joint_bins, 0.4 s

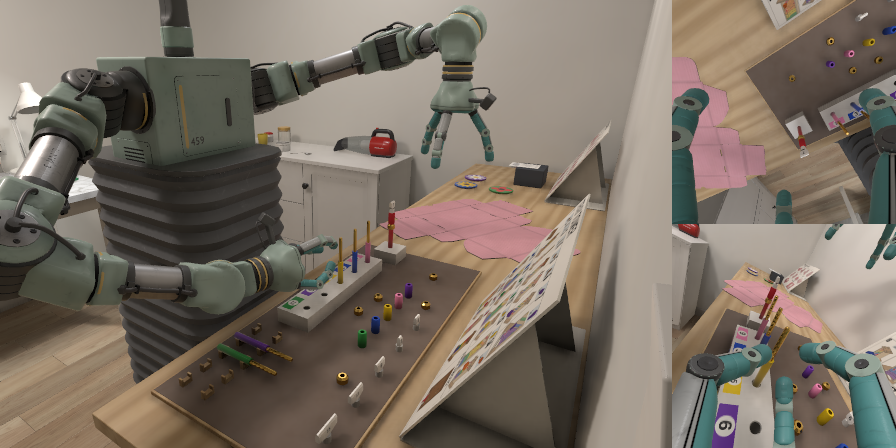R joints 59 49 -102 112 -135 -22 -66, 411 -11 924, 20 98 -8, 98 -21 -6, 32, tips 0 -22 146, 21 13 146, -21 13 146. L joints 110 35 -102 80 -111 113 -84, 564 234 1096, 0 0 -100, 0 -100 0, 142, tips 0 82 147, 71 -41 147, -71 -41 147. Torso joints 386. Base. Camera 846 -640 1274, -51 78 -35, 84 54 0

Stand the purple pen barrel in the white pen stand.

101 150 185 164 129 225 114 51 128 128 128 127 128 128 129 128 128 128 128 128 127 128 128 128 255 128 128 128 128 128 128 128 128 128 128 128 128 128
